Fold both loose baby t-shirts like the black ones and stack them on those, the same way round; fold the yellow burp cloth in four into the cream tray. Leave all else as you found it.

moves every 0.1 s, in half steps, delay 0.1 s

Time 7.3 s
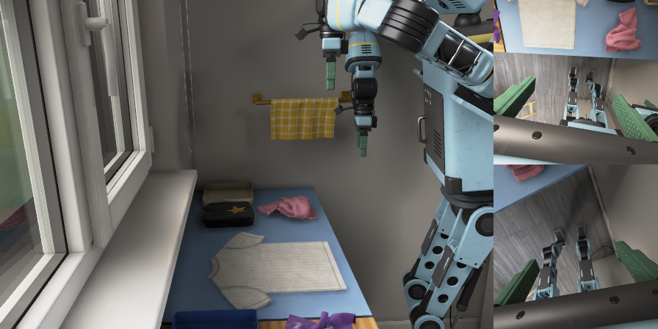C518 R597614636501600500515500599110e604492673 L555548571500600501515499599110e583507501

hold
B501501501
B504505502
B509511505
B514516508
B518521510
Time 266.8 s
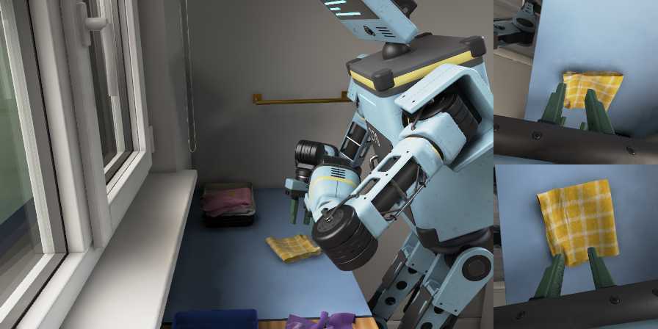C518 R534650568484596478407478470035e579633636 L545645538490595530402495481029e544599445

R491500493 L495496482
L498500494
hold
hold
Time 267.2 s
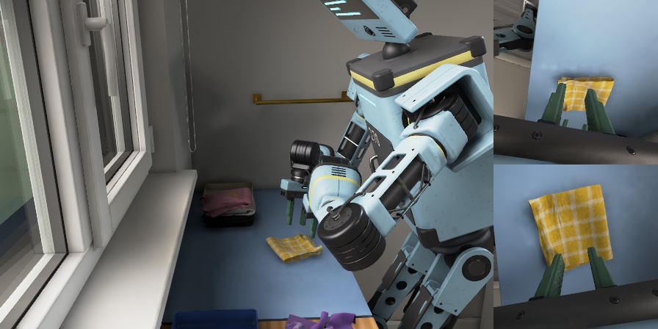C518 R532650567485597479407479470035e578633635 L544644535490595530402496482029e545598442

R492500497504502499500 L498494488498502501504
R484502491507502497500e468494484 L496488472498504501509
R477502483511502496500e448486481 L492482456498504501500
R471502481514502492500e436478477 L489480444498504501504
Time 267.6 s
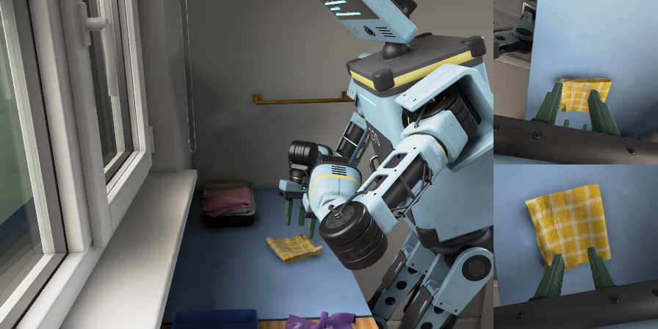C518 R530650566486598483406482470035e572631632 L543642531491595529401495484038e546594437

R471502479516502492500e434474474 L487478438496506501500
R473504480516502492500e439472474 L485480439496506500505
R474506482517502494500e442472477 L485482439496506500500
R477508483515502494500e447472478 L487482438496506501506
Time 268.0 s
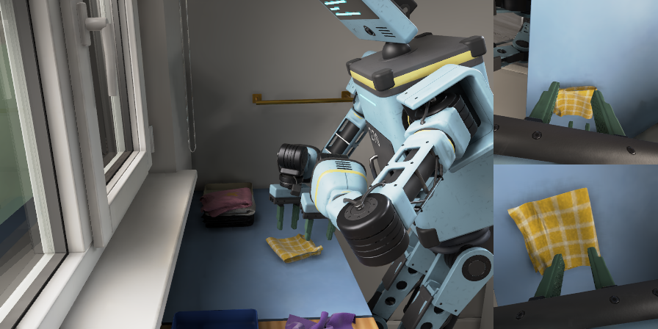C518 R523651561492600495405491470035e558625626 L540637517491596527401494488046e553585425

R479512484514500492500e453472477 L487484437496506501500
R481516484516500492500e455470477 L485484437496506500505
R482520486516500492500e458470475 L485484437496506500500
R482524487514500492500e465472475 L485486439498506501500
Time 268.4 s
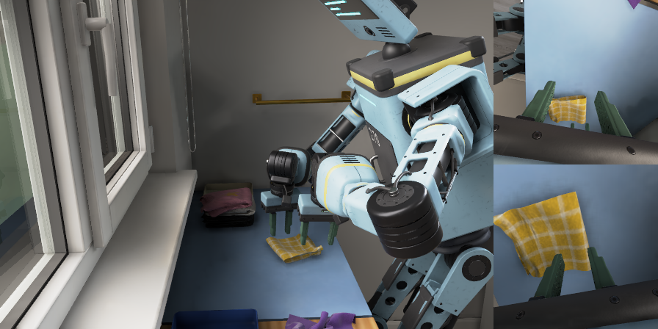C518 R519654557498600508405500470035e548619621 L538634503492597524400494493057e563576415

R488520490511500494500e473478480 L490490450498504501500
R493514492509500495500e482484486 L493492464498502501500
R497508497 L495496482498502501500
L498498494498502501503
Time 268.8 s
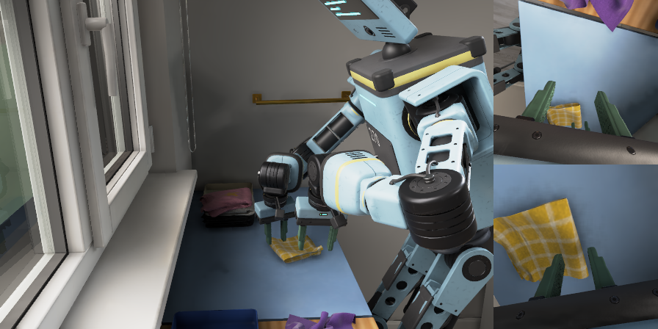C518 R516658555503599516405507470035e543615617 L535631493492597523400493496057e570571411

hold
hold
hold
hold
R500504500
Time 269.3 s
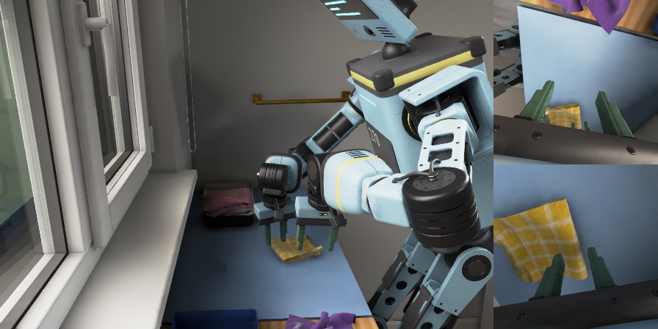C518 R516658555503599516405507470035e543615618 L535631493492597523400493497060e570571411

R502510499e493492505
R502514499500498500500e490490508
R502516499e492492507
R504520500500498500500e496496506
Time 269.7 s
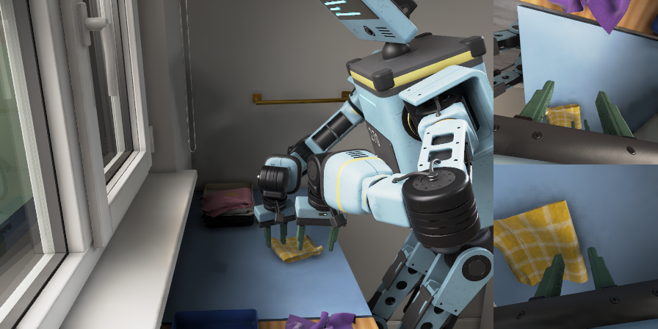C518 R517661555503599516405507469035e542614619 L535631493492597523400493497060e570571411

R504516499e496494506
R504514499500498500500e495492504
R502510499e493492505
R500506500
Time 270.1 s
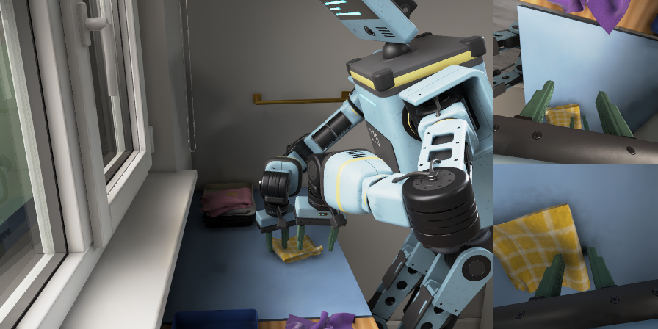C518 R518664555502599516406507468035e541612620 L535631493492597523400493497060e570571411

hold
hold
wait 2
R500502500
R500506500
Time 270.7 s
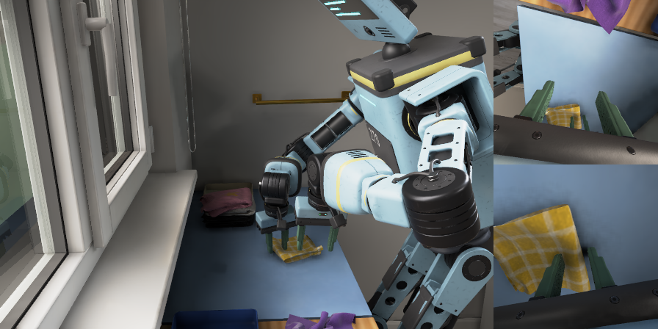C518 R517664555502599516406507468035e541612620 L535631493492597523400493497060e570571411

R500508500
R500508500
R500506500
R503508501
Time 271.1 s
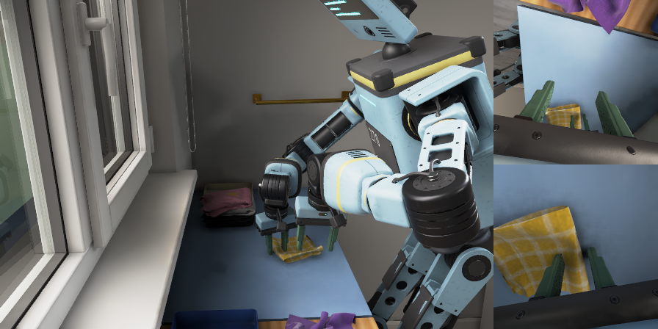C518 R517666555502599516406507468035e541612619 L535631493492597523400493497060e570571411

hold
R503508501500500500497
R503506501
R505506502500498500495
R505506502
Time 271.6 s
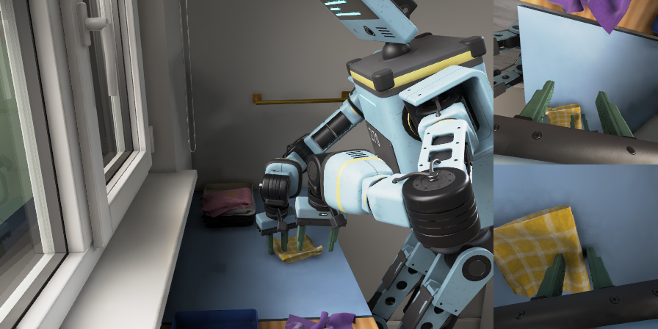C518 R518666555502599515406507467027e541613620 L536631493492597523400493497060e570571411

R505506502500500500495
hold
R503508503500500500495
R506508504
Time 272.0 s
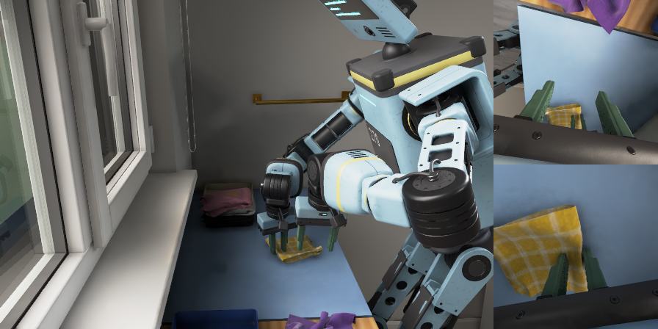C518 R518666555502599515406506467019e541613620 L535631493492597523400493497060e570571411

R506506504500502500494
R506508504
R506508504502500499495
hold
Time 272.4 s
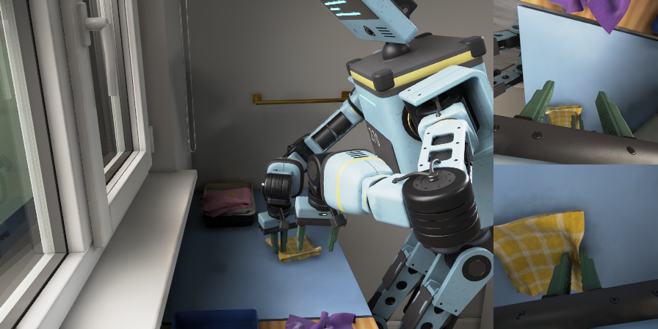C518 R519665556502599515406506467012e542613621 L535631493492597523400493497060e570571411

R506506504500500500495
R506506504
R508508503
hold
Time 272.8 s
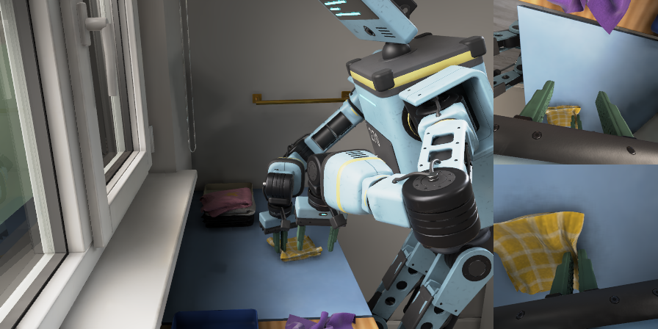C518 R520665556501599515406506467009e542613621 L535631493492597523400493497060e570571411

R506508504
hold
hold
R503506503
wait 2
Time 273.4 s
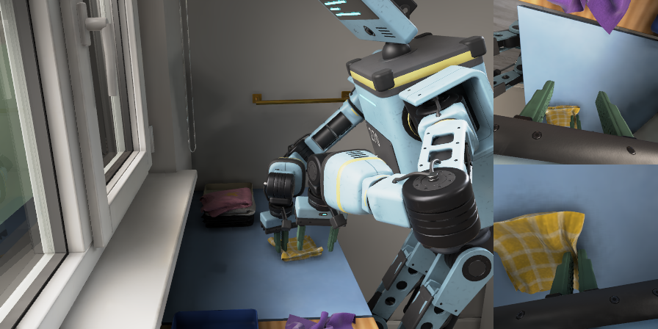C518 R520665556501599515406506467008e542613622 L535631493492597523400493497060e570571411

hold
R500498500498500505500
R501494502496500512500
R501486502493500522500
R496478501492502529500
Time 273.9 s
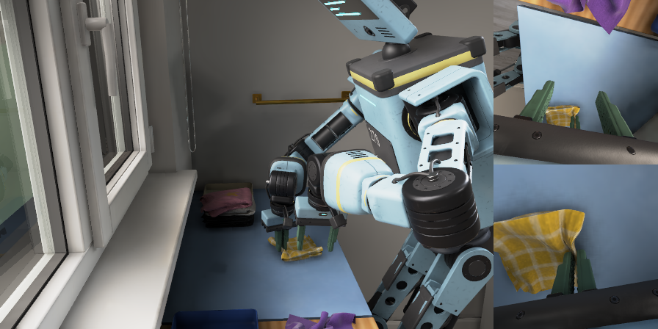C518 R521664556495599513405499467005e543614625 L535631493492597523400493497060e570571411

R494472500491502531500
R490470502491502531500
R488468502490502530500
R484468504490502530500
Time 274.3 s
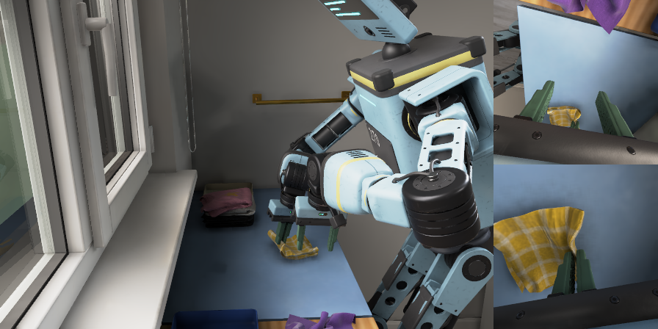C518 R519657557472596506408475470005e544613630 L535631493492597523400493497060e570571411

R482468505491502531500
R481470505492502529500
R482474505494502524500
R486480503496502517500
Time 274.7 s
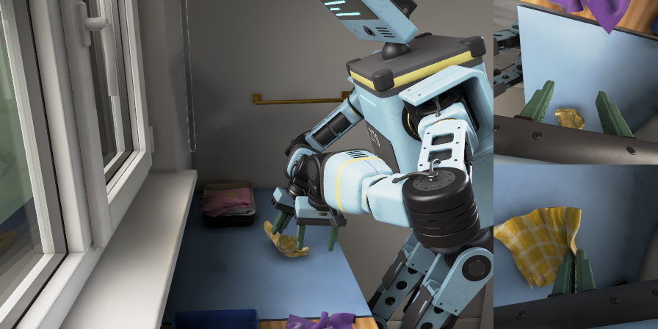C518 R515650558452587500416453474005e544612634 L535631493492597523400493497060e570571411

R494490500497502510500
R498498501
hold
hold
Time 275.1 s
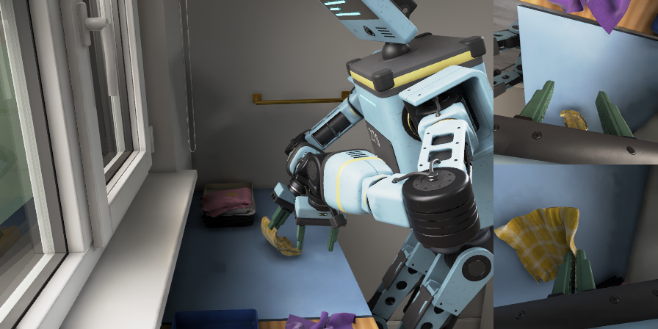C518 R514649558446584499418448476005e544612635 L535631493492597523400493497060e570571411

hold
hold
R500502500
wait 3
Re511510500
Re533532496
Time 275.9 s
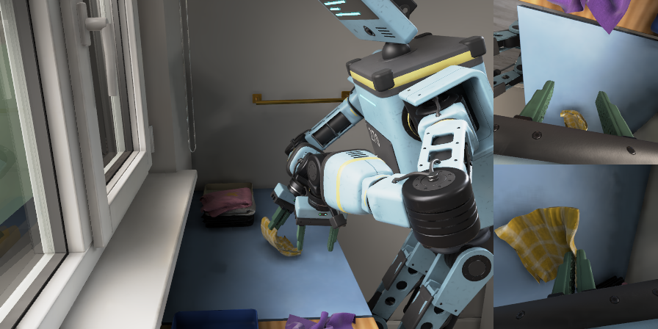C518 R514649558446584499418448476005e545613635 L535631493492597523400493497060e570571411

Re550548490
Re556552485
Re559550480
Re559546475
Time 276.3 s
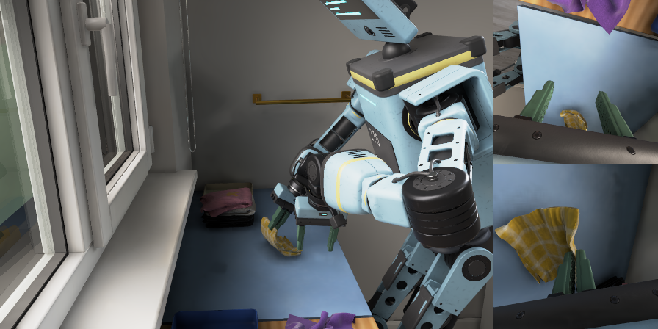C518 R514649558446584499418448476005e557624631 L535631493492597523400493497060e570571411

Re560542473
Re561540468
Re561536464
R502500499e562532459
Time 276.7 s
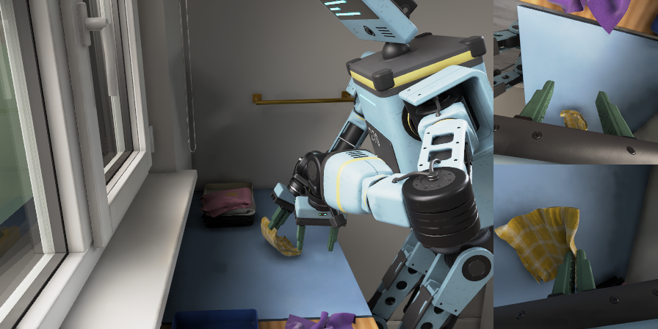C518 R514649558446584499418448476005e570632624 L535631493492597523400493497060e570571411

Re563528457
Re561524453
R500500500500500500500e543514467
Re518504487
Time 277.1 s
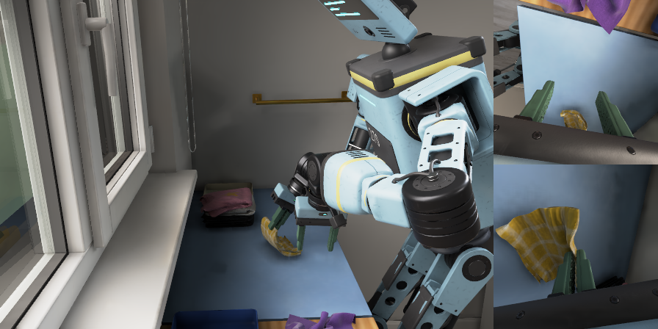C518 R514649558446584499418448476005e582637615 L535631493492597523400493497060e570571411

hold
hold
hold
R493484503498500507500
R482466509497502514500
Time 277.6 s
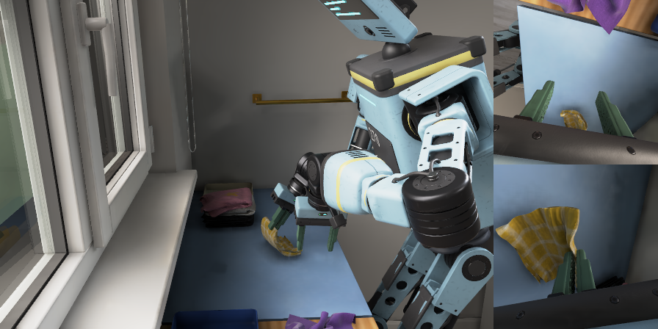C518 R513648558446584499419447476005e582637615 L535631493492597523400493497060e570571411

R472448517493504520500
R465438526493504526500
R461436532492504529500
R462440536492506529500
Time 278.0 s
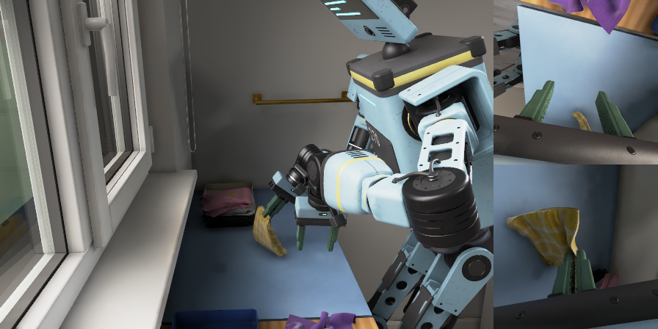C518 R507636563432573496428433481005e580636620 L535631493492597523400493497060e570571411

R464442540496506523500
R466444545498506516500
R465448550496506512500
R466454558496508512500
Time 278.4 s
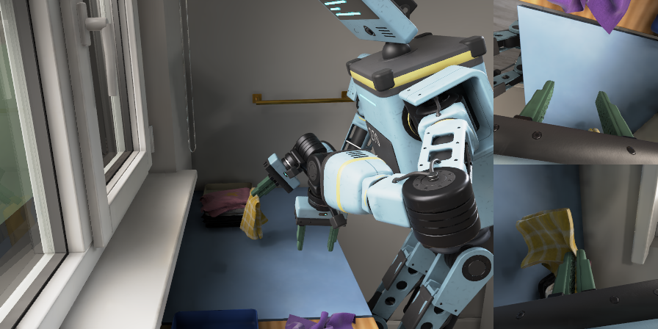C518 R499624572422562497439422486005e577634626 L535631493492597523400493497060e570571411

R466458562499508513500
R467464564499506513500
R466472562498506511500
R467480564499506509500
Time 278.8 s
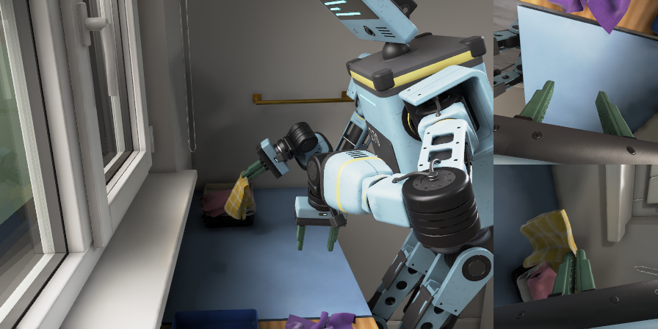C518 R491615585416554500446416491005e575632635 L535631493492597523400493497060e570571411

R467486564499506509500
R467490566498506507500
R468492568500506506500
R469492570500506506500
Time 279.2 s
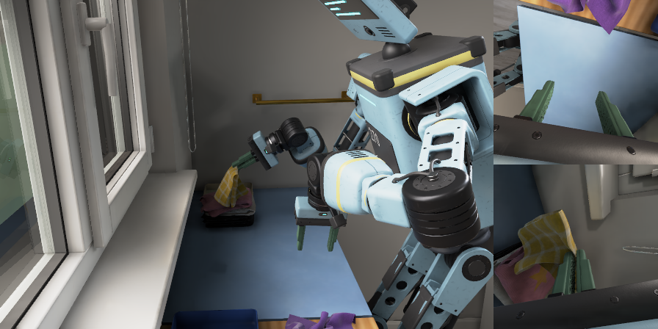C518 R484612600413549504451413494005e576629644 L535631493492597523400493497060e570571411

R468494572500506504500
R469494570500506504500
R475496557500504504500
R483500541500504504500
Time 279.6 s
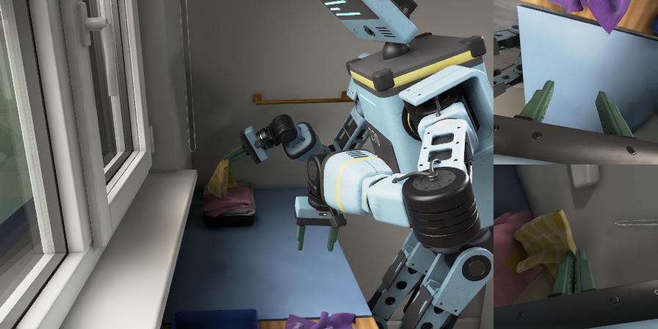C518 R477611615412546507454411496005e577625653 L535631493492597523400493497060e570571411

R491500523
hold
hold
R500500500
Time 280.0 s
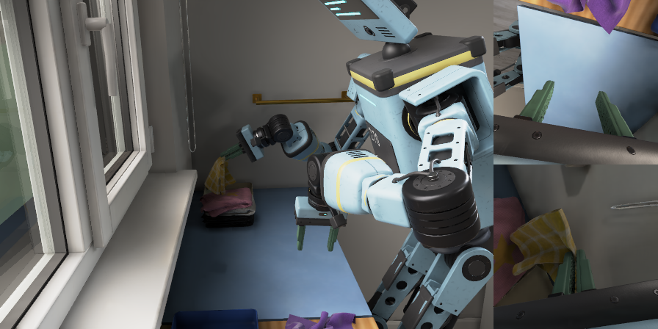C518 R475611619411545508455411497005e578624654 L535631493492597523400493497060e570571411

hold
hold
hold
hold
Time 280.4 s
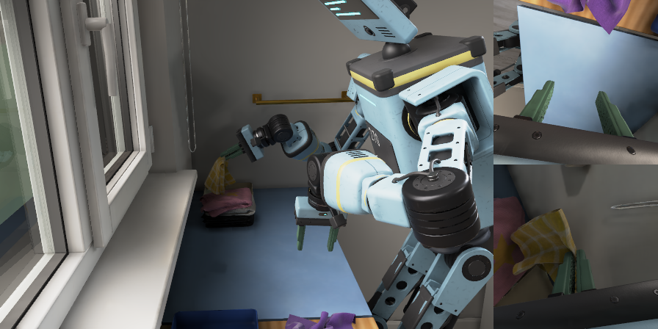C518 R475611619411545508455411497005e578624654 L535631493492597523400493497060e570571411

hold
hold
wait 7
Re502506493
Re506516476
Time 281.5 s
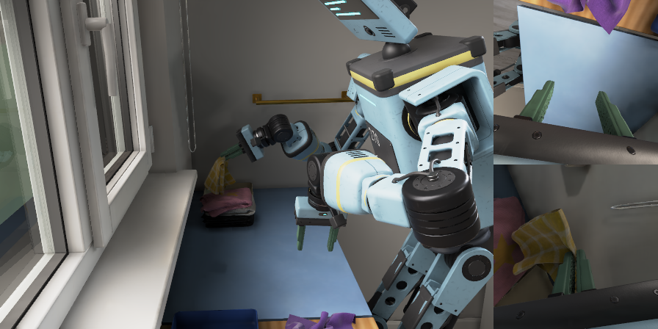C518 R475611619411545508455411497005e578625653 L535631493492597523400493497060e570571411

Re509526456
Re510530443 L500500500
Re509530439
R500500500500500500500e508528437
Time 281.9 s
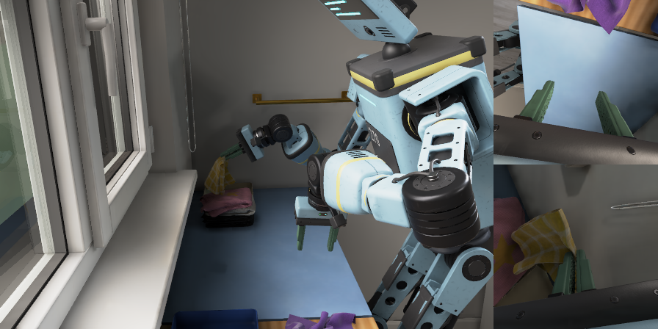C518 R475611619411545508455411497005e580631642 L535631493492597523400493497060e570571411

Re507524433
Re506518436
R501500497
hold
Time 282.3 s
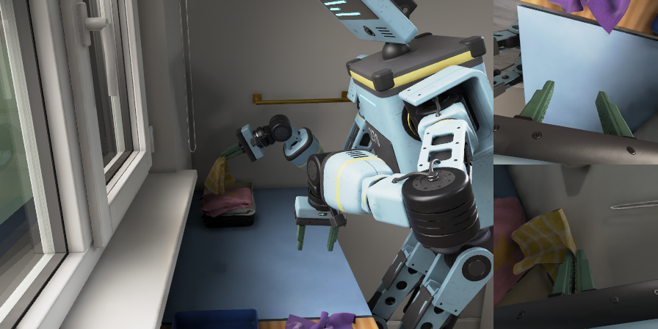C518 R475611619411545508455411497005e582635630 L535631493492597523400493497060e570571411

hold
hold
hold
R500500500
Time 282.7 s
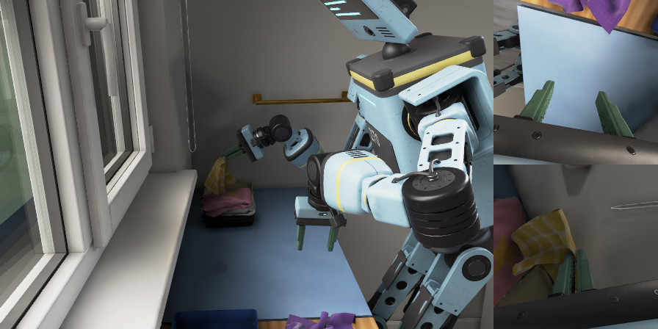C518 R475611619411545508455411497005e582635631 L535631493492597523400493497060e570571411

hold
R498498511e501500502
R498496529e504498509
R498496546499502503500e507496525
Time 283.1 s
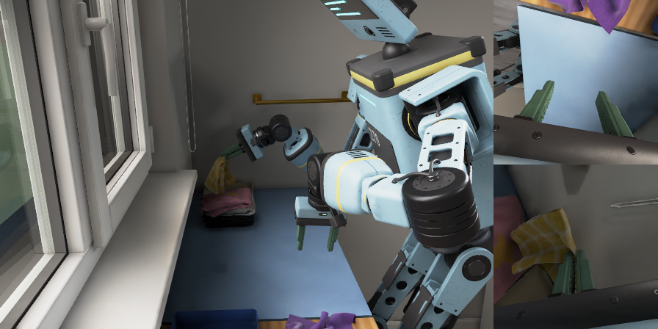C518 R475610622411545508455411497005e582635631 L535631493492597523400493497060e570571411

R499496560500502504500e512494536
R499496565500502504500
R499494565500504504500
R497498561
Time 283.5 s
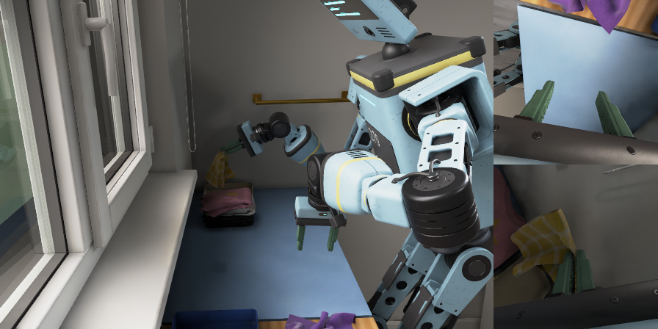C518 R475609635410542510458409498005e585633639 L535631493492597523400493497060e570571411

R498500556499502503500
R505504554500502504500
R514512553e532496522
R526520552e542498520
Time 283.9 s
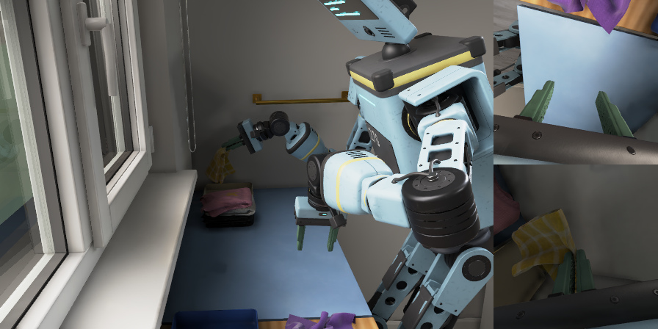C518 R476610647409540511460409499005e589632646 L535631493492597523400493497060e570571411

R536526550e555496522
R545530545e565494520
R550530541e568494517
R550528535499500498500e567492513
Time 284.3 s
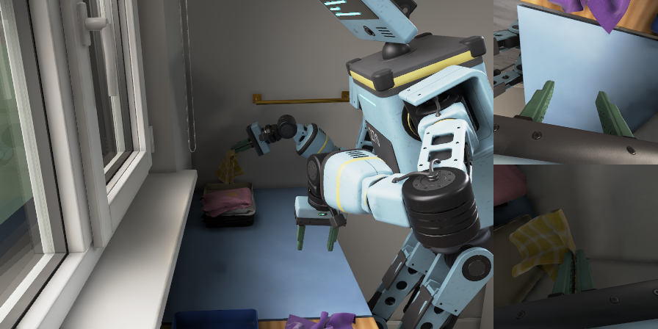C518 R485617658409540511460409499005e603631651 L535631493492597523400493497060e570571411

R550524530e560490511
R552518525500500496500e561488509
R557520521
R560516518500500496500
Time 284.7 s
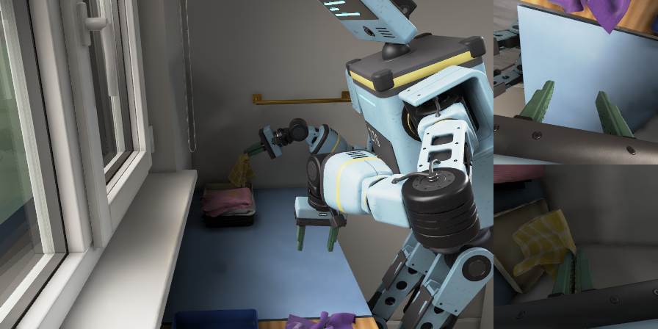C518 R497621663410542511457410499005e617628653 L535631493492597523400493497060e570571411

R563522513501500491500
R562522506500500489500
R563526504499502487500e557482493
R556532502500502483500e545484494
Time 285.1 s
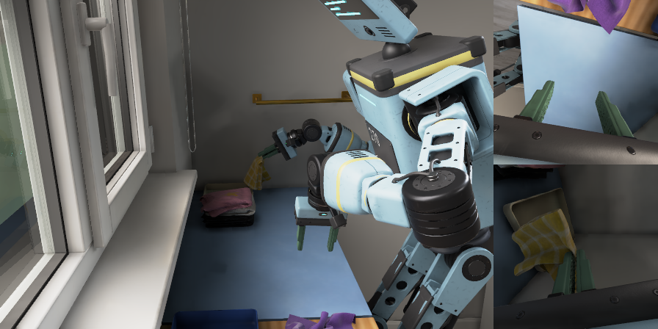C518 R511626665414549511450413499005e631623653 L535631493492597523400493497060e570571411

R548540501500500478500e529484502
R532542501500500478500e514488508
R517542500501500480500e499496509
R506528500501500487500e494498507
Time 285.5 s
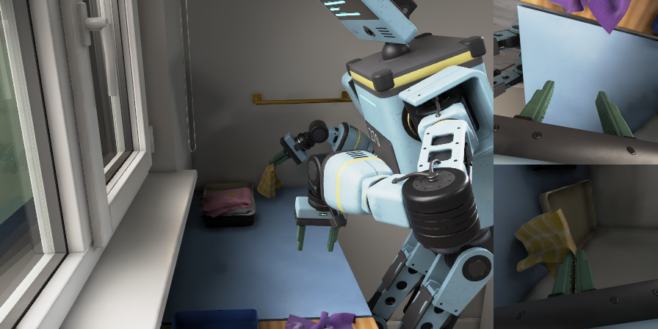C518 R518635665422562512438422498005e635621654 L535631493492597523400493497060e570571411

Re497500503
hold
hold
hold
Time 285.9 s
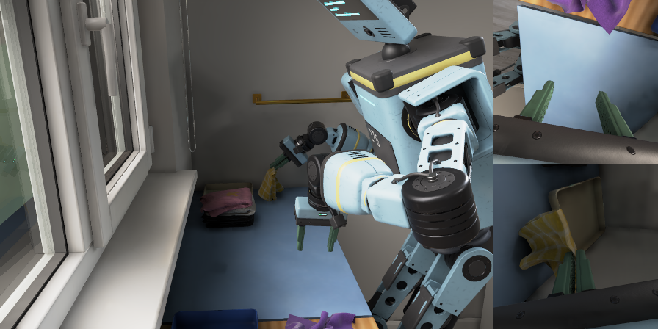C518 R519636665424564512436423498005e635621654 L535631493492597523400493497060e570571411

hold
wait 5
R496508500500500494500
R489516500500498489500
R480524499500498483500
